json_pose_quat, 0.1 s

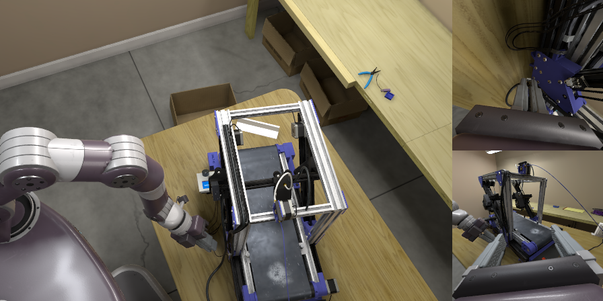R 262 -293 223, 96 27 -7, 28 -94 22, 94. L 398 -91 64, 29 -60 -75, 61 -49 63, 8. Camera 205 -322 1173, 35 35 -87, 75 -67 3
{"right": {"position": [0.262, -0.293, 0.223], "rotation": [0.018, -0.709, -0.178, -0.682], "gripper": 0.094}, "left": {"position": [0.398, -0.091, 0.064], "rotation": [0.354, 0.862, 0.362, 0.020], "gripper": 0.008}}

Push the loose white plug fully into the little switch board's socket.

{"right": {"rotation": [0.017, -0.709, -0.178, -0.682]}, "left": {"position": [0.400, -0.090, 0.069], "rotation": [0.389, 0.875, 0.272, 0.095], "gripper": 0.005}}
